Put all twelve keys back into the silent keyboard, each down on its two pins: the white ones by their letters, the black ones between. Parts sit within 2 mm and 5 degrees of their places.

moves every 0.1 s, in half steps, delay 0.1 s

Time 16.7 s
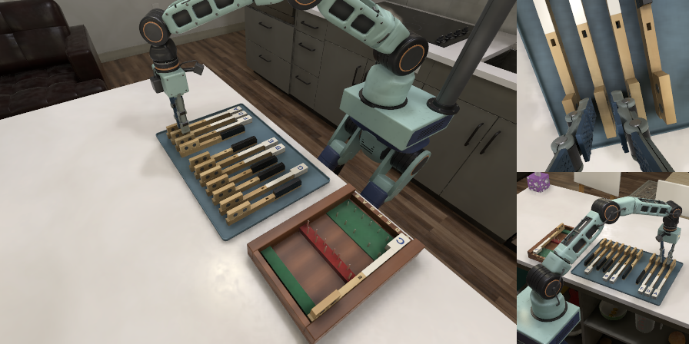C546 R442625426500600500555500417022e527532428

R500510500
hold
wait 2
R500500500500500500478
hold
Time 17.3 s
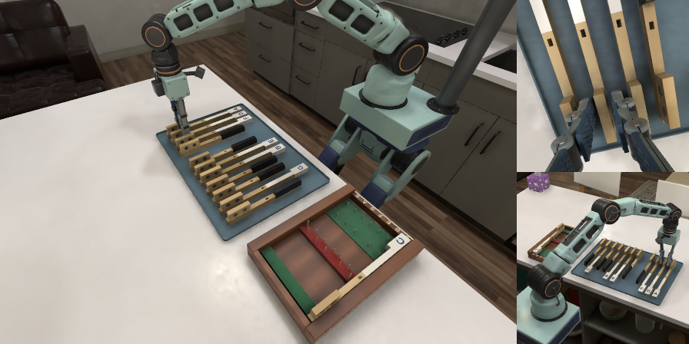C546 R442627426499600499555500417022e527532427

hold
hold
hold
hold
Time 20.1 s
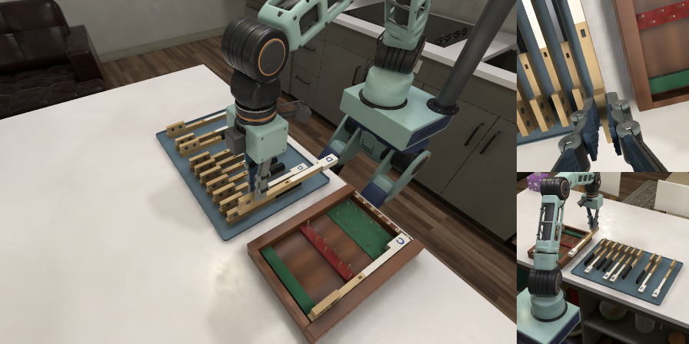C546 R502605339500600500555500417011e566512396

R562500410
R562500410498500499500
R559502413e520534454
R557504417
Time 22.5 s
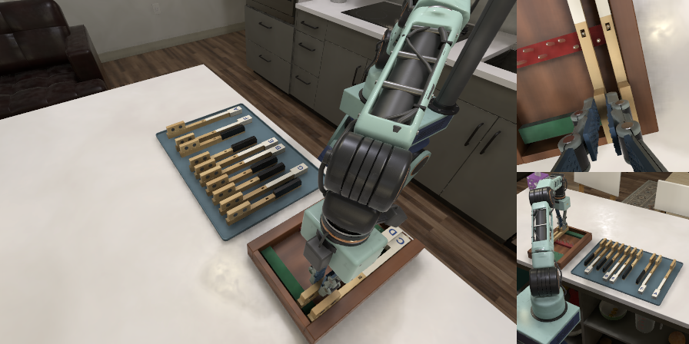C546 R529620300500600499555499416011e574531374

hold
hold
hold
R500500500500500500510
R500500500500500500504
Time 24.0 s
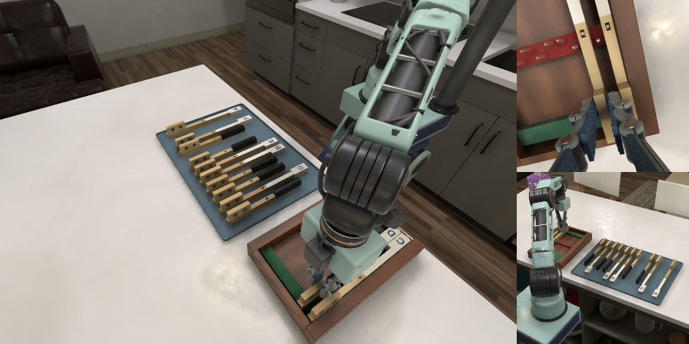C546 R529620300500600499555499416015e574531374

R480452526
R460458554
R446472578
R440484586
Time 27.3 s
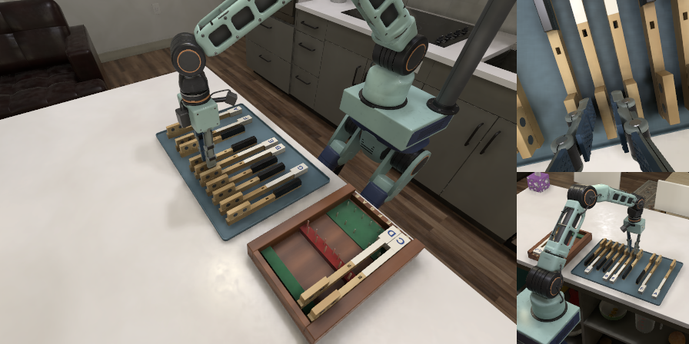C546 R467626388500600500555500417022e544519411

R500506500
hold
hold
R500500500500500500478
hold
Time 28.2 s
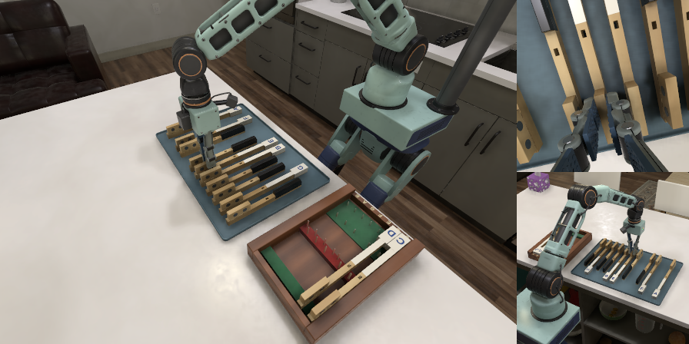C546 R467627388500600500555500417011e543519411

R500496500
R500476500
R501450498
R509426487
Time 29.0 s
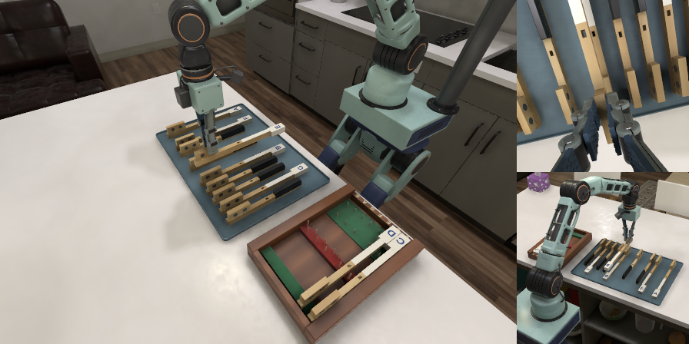C546 R472607380499600499555500417011e551513410

R559486416
R560496414
R562500415
R563500413
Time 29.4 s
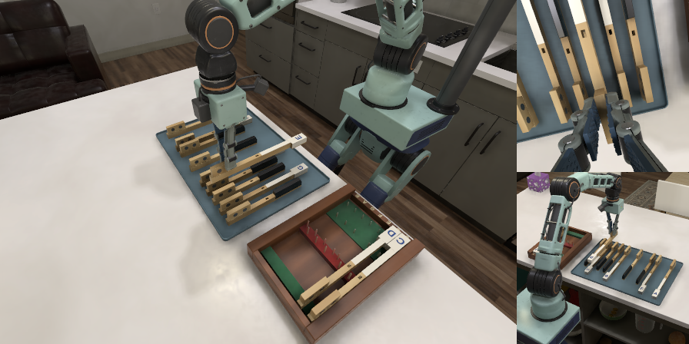C546 R485605362500600500555500417011e558510405

R560500414
R560500414
R560500414
R560500414
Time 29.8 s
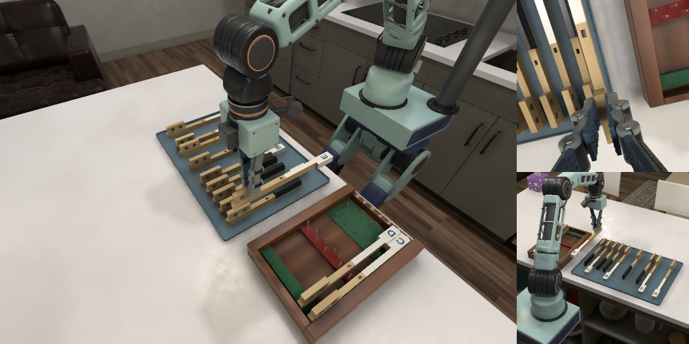C546 R499605343500600500555500417011e564511398

R562500415499500497500
R559500416
R558500415
R558504419
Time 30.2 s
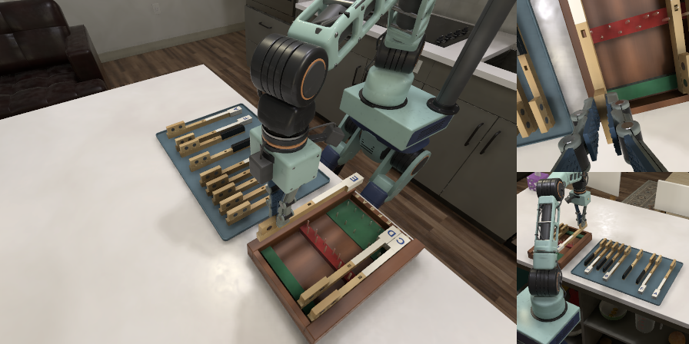C546 R512605324501600500555499417011e568515390

R555506425
R544508437
R533512452
R521514470
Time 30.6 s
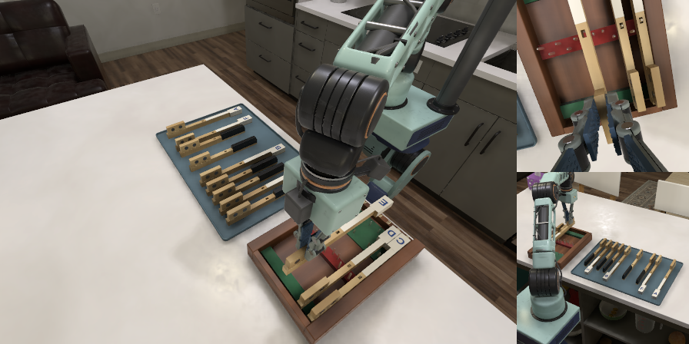C546 R523606309501600500555499417011e571522382

R512512484e511512487
R504506493e508506493
hold
hold
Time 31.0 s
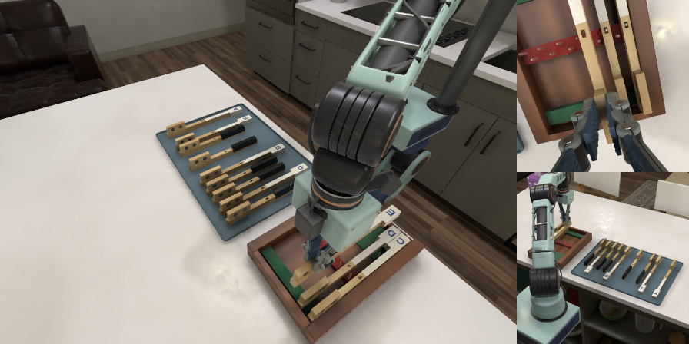C546 R526608306501600499555499417011e573525379

hold
R499504502502500501500
R499510502504500502500
R500518500
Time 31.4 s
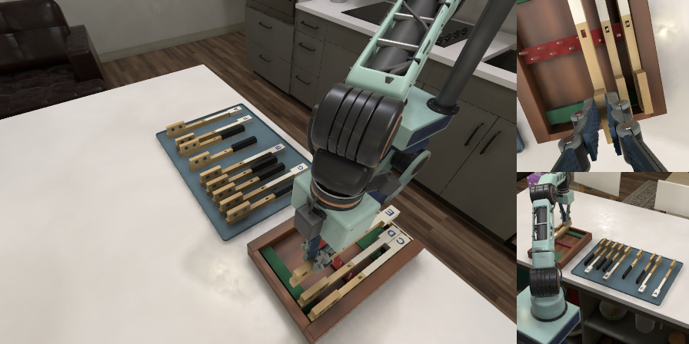C546 R525609306500600500555500417011e573525378

R500524500
R500526500
R500524500
R500524500
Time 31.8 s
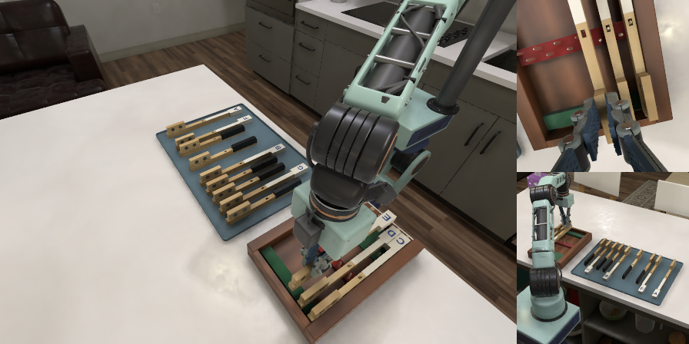C546 R525614306500600501555501417011e573527377

R499522502
R499520502
R500516500
R500512500502500501500
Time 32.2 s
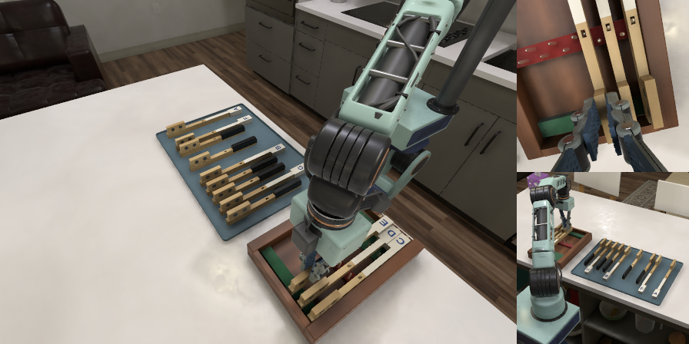C546 R525619306500600501555500417011e573528377

R500508500
R500504500
hold
hold
R500500500500500500510
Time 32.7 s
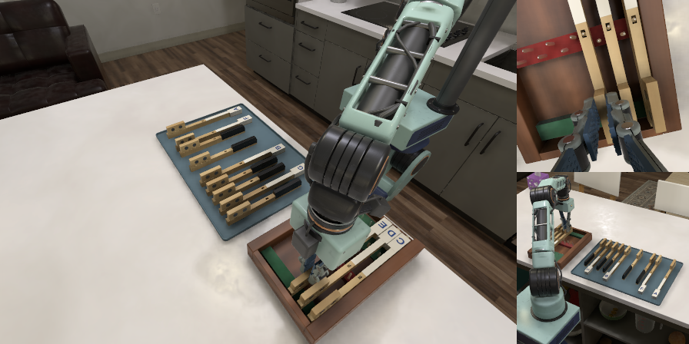C546 R526620306500600501555501416011e573529376

R499500502500500500504
hold
hold
R499488502
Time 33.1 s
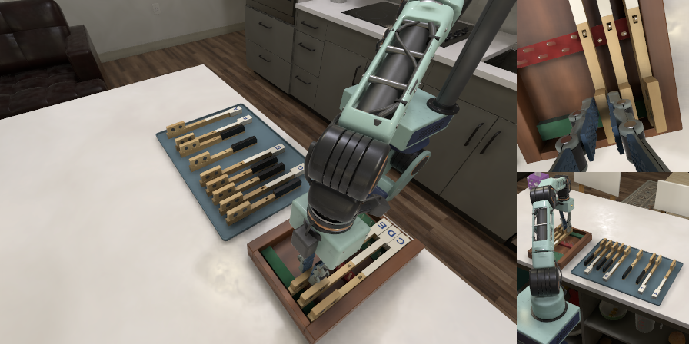C546 R525620306500600501555501416015e573529376

R495466506
R480454526
R456458557
R439470579
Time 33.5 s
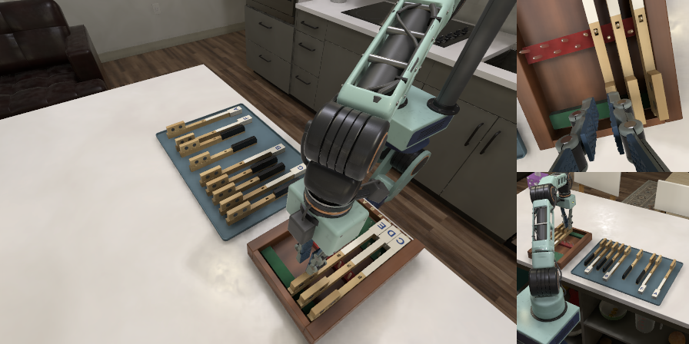C546 R522613310499600501555501417015e573526378

R433486585
R436496584
R434500588500500500500
R434500588
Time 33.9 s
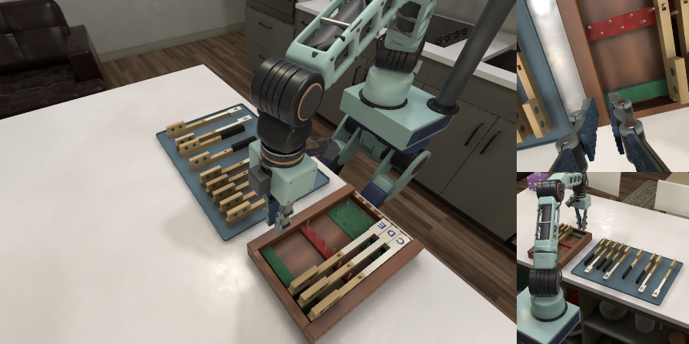C546 R508611328500600501555501417015e568518388

R434500584
R433500585500500500500
R435500586
R434500588
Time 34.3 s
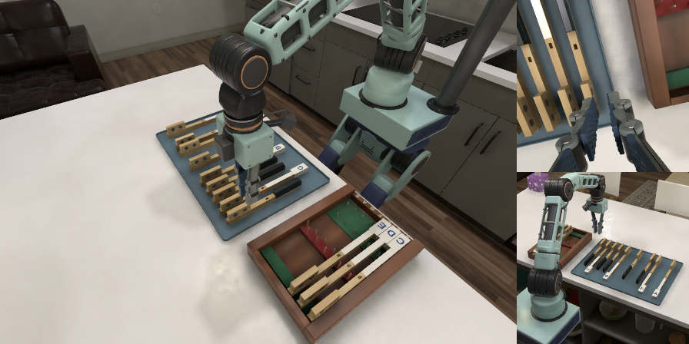C546 R493611347500600500555500417015e562514396

R434500584
R433500585
R432500587e470506525
R432500587
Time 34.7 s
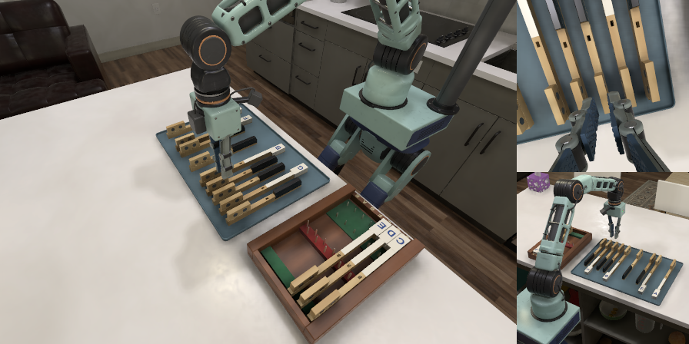C546 R479611366500600500555500417015e555514403

R434500584
R433500585500500500500
R436500584
R433502585499500502500
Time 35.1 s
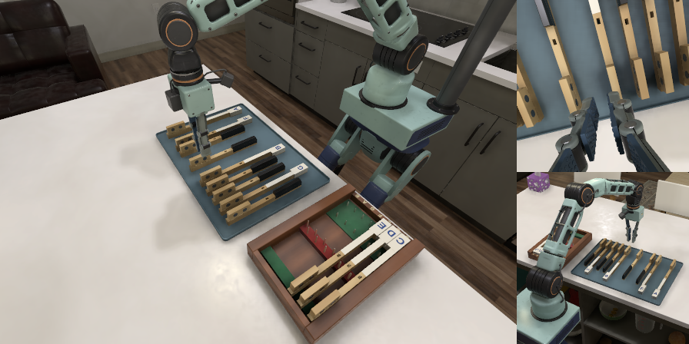C546 R464610385500600500555500417015e546517410

R433502585
R436504584
R438510581
R447518567
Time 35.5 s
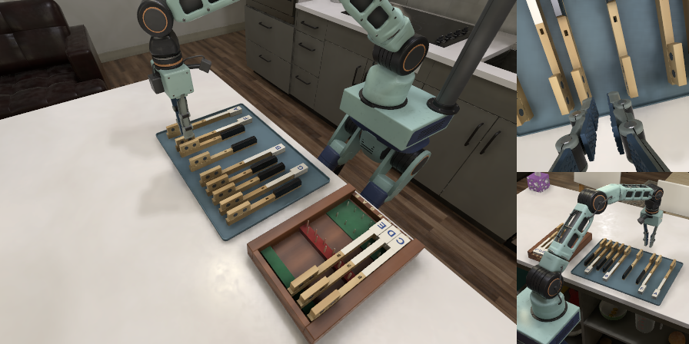C546 R450611404500600500555500417015e536523418

R459526551
R472528533
R487524518
R495518506
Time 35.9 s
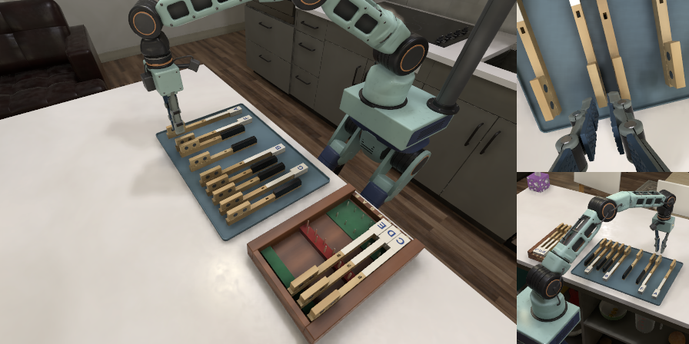C546 R442617414500600500555500417015e529531424

hold
hold
hold
R502510501500500500505
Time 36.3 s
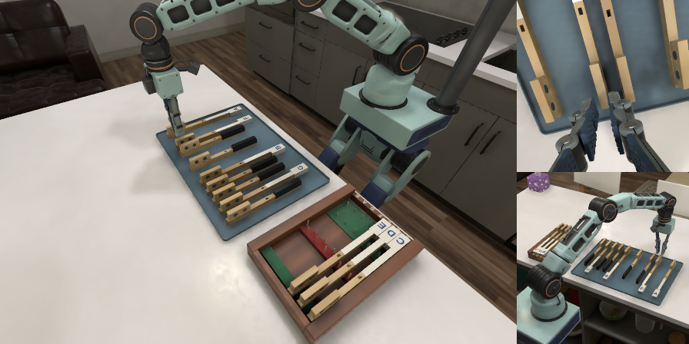C546 R442618414499600500555500417015e528532424

R502524501
R502530501
R500526500
R501520498
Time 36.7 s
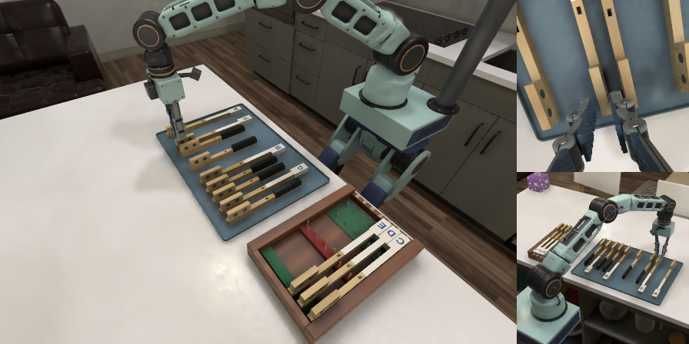C546 R442623414500600500555500417020e528532424

R500514500
R500508500
hold
hold
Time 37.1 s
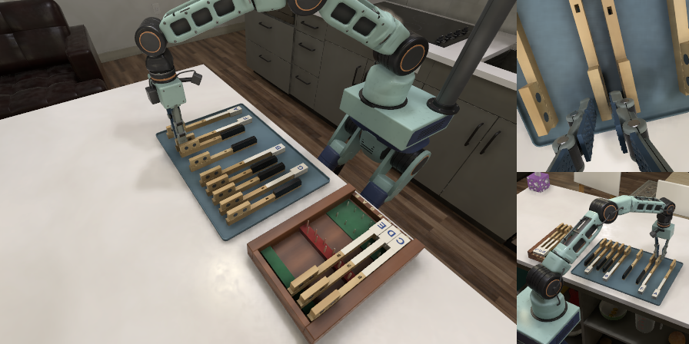C546 R442626414499600500555500417020e527533423

hold
R500498500500500500480
hold
hold
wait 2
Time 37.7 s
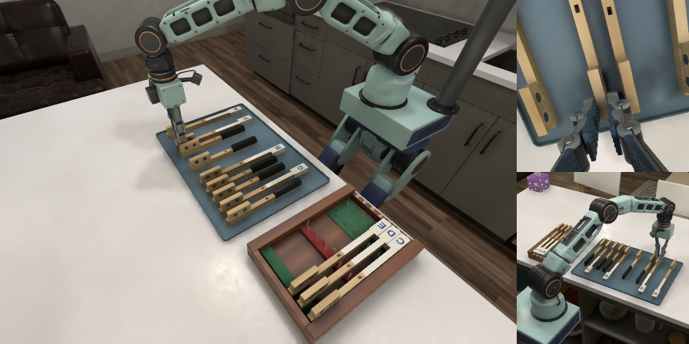C546 R442625414499600500555500417011e527533423

hold
R500486500
R500460500
R506434492
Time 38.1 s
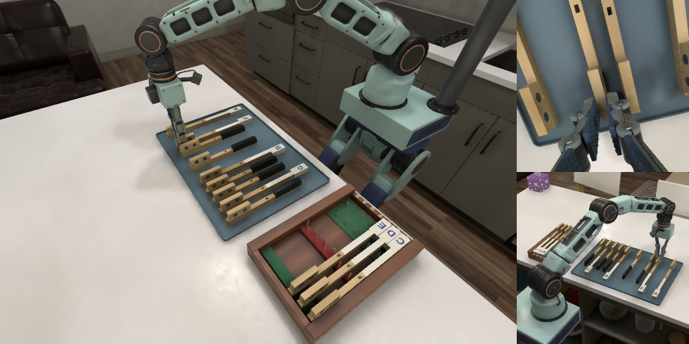C546 R442624414499600500555500417011e527533423

R515416478
R531416455
R547438432
R558464415e545464458
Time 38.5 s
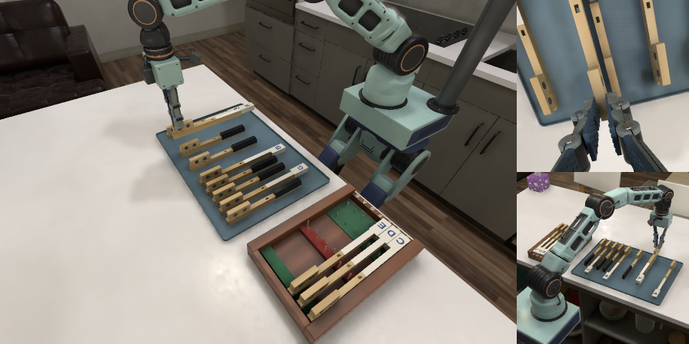C546 R445608410499600499555500417011e532526422

R563482408e547470454
R564494411
R565498409
R563500408
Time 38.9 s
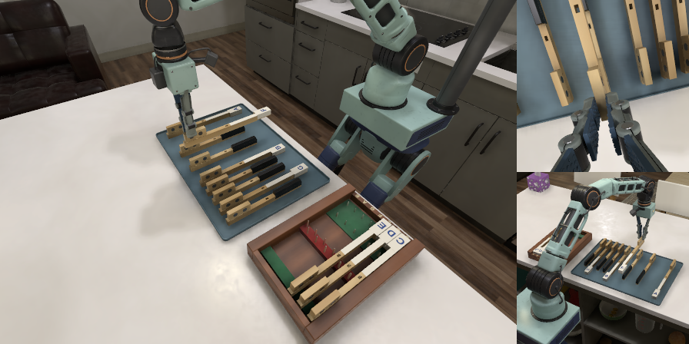C546 R459603390499600500555500417011e543518414

R563500408
R564500407
R563498408
R565500409
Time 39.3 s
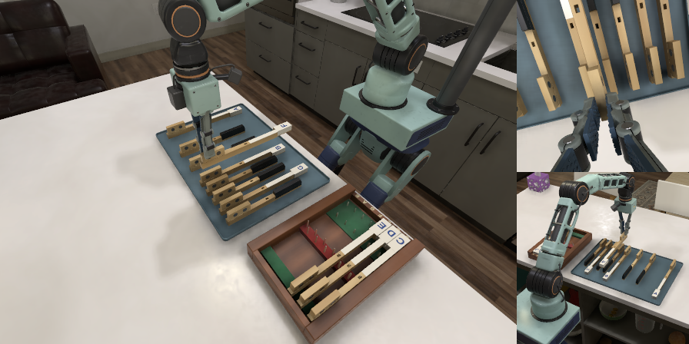C546 R472603370499600500555500417011e551515406

R563500408499500497500
R562500410
R562500410
R563500408
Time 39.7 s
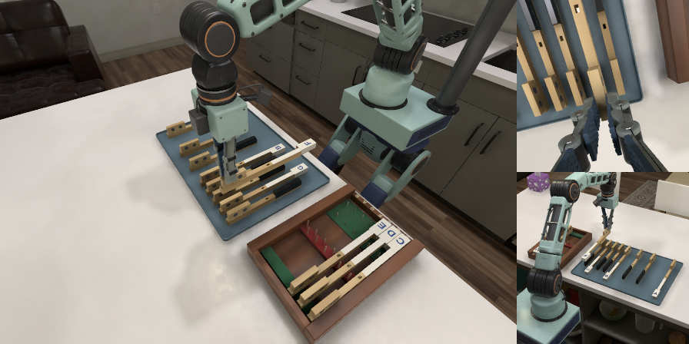C546 R486603350500600500555500417011e558515399

R563500408
R563500408
R563500408
R562502410
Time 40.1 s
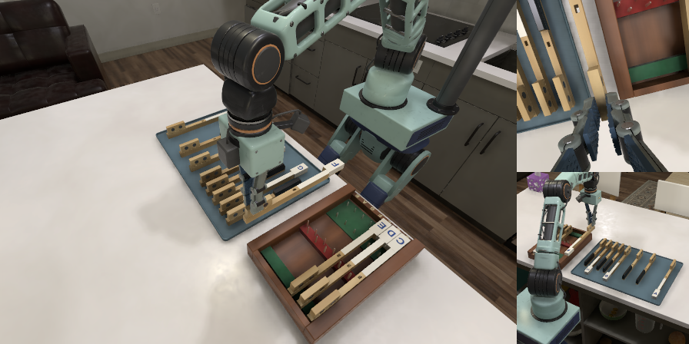C546 R500603330500600500555500417011e563518391

R560504414
R551506425
R543510436
R530512457
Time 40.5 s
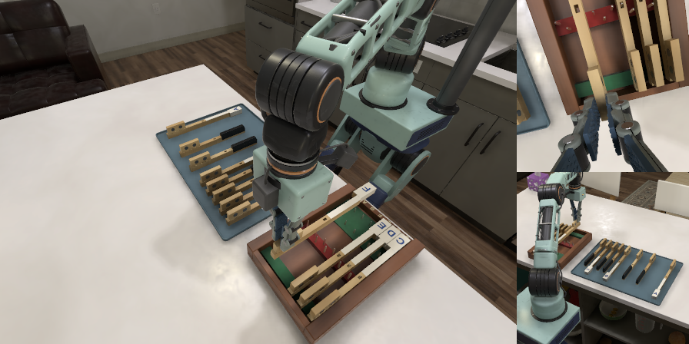C546 R513604312500600500555500417011e566526382

R520514474
R508512488
hold
R500500500500500500500
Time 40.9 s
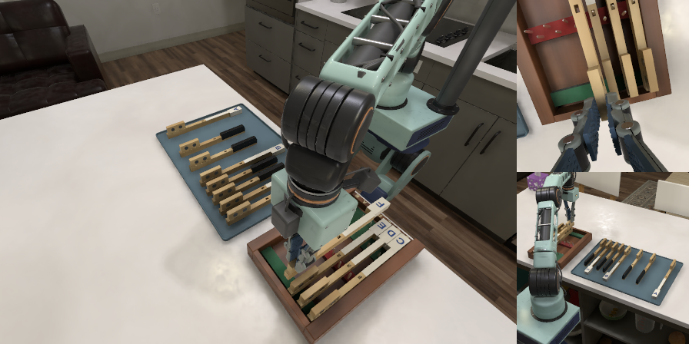C546 R518607305500600499555499417011e567530378

hold
hold
R500504500
R500510500502500501500
R500518500
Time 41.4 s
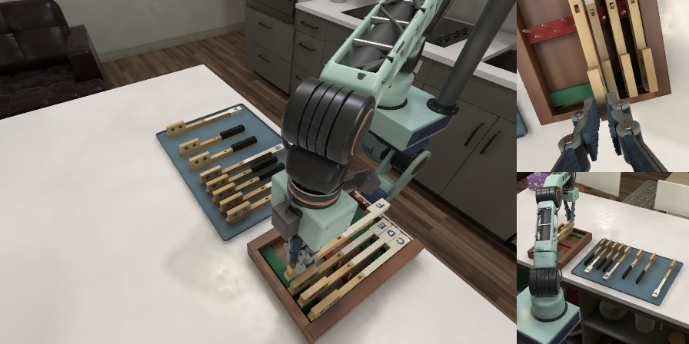C546 R518607305500600499555499417011e567530378

R500524500e506506492
R499526502
R500522500
R499520502
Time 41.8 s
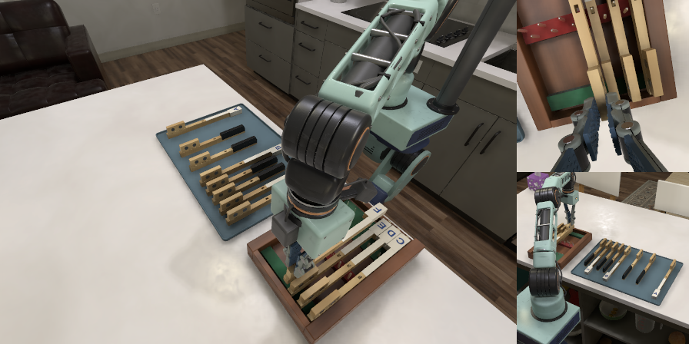C546 R518612305500600500555500417011e568531377

R502518501
R501514503498500504500
R503508504497500505500
R503502504496500507500
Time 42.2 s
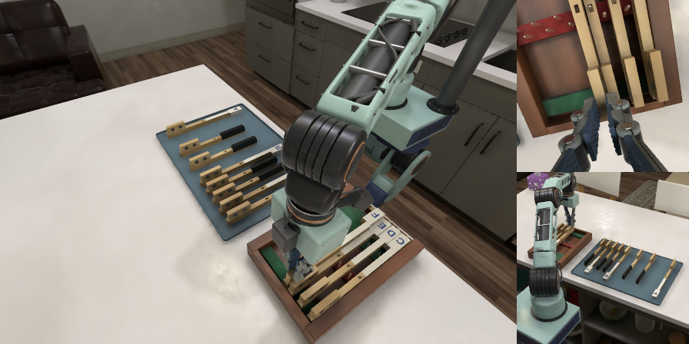C546 R518616305499600499555500416011e569531377

R502502501497500505500
R502502501498500504500
hold
hold
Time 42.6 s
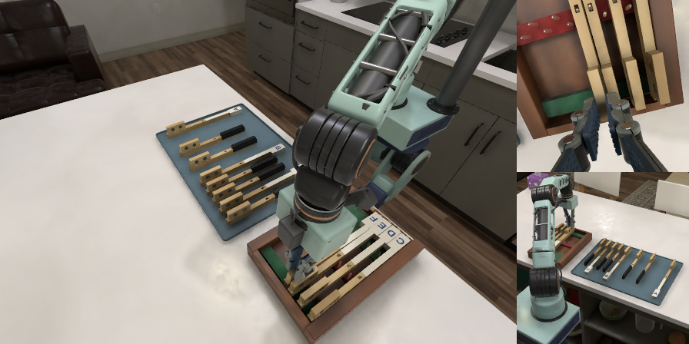C546 R519617306495600497555500416011e572527378

R500498500500500500510
R500498500500500500504
hold
hold
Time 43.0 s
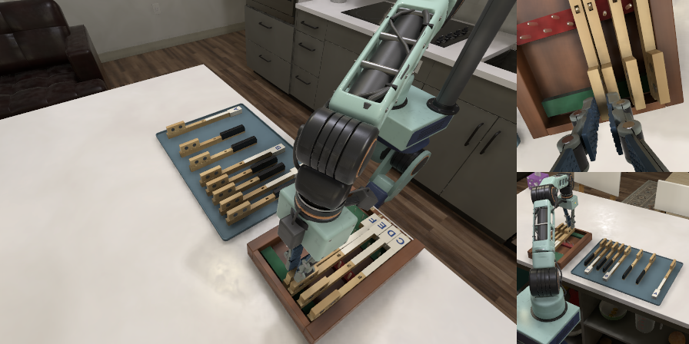C546 R519617306495600497554500416015e572527378

R500498500
R497478505
R492458516
R474452543
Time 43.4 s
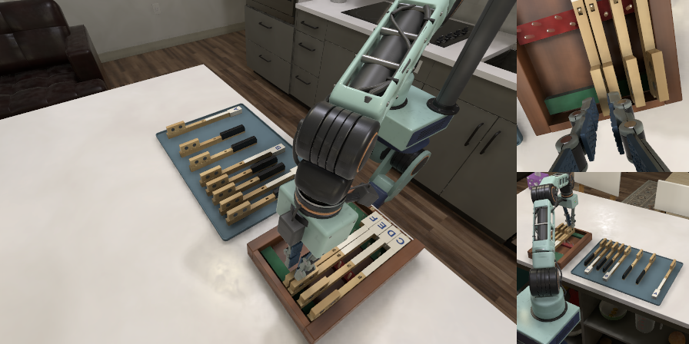C546 R518613306495600497555500416015e572526378

R456464572501500498500
R446480587502500496500
R446492592502500496500
R447498590502500496500
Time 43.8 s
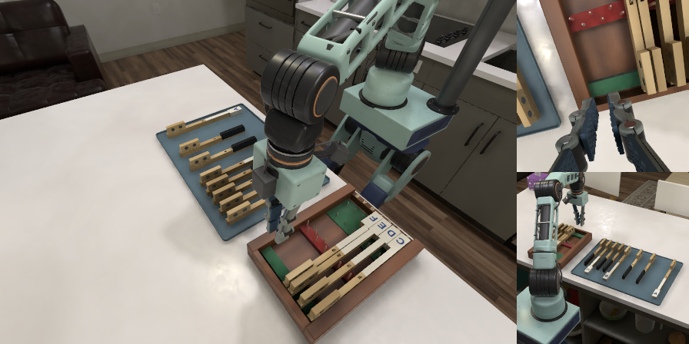C546 R509607322496600497554500416015e569518387

R444500591504500497500
R443504592504500497500
R448510588502500496500
R450520583502500496500
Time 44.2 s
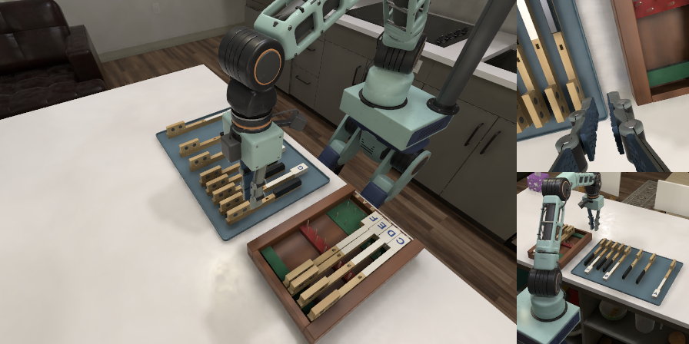C546 R496607342498600498555499416015e564513395

R456532572
R468542551503500499500
R481544533
R492536516
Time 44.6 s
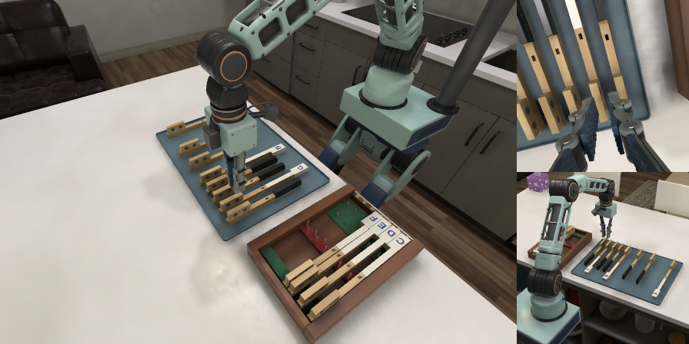C546 R488615356500600499555499416015e558514400

R496524504
hold
R500504500
hold
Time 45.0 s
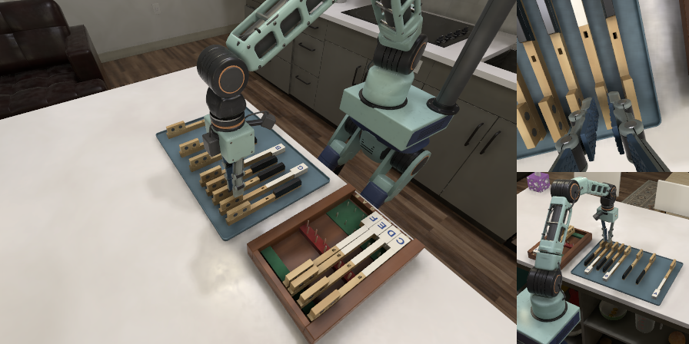C546 R487619357500600500555500416015e556515400

hold
R500512500500498500507e502506492
R500524500
R501530498
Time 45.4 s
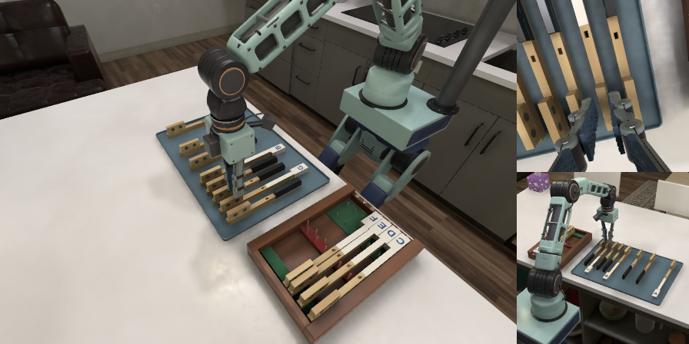C546 R487621357500600500555500417020e557516399

R500526500
R500522500
R500514500
hold
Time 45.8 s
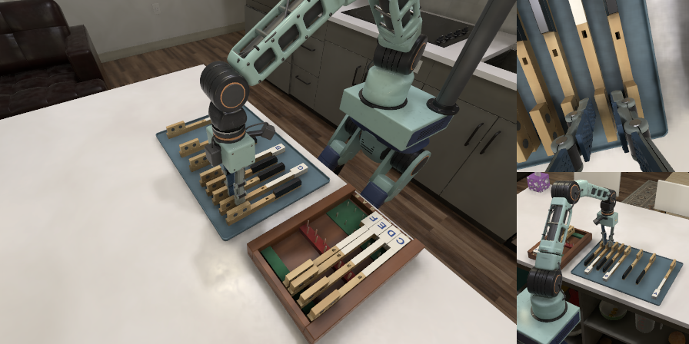C546 R487626357500600500555500417022e556518398

hold
hold
R500500500500500500478
hold
hold
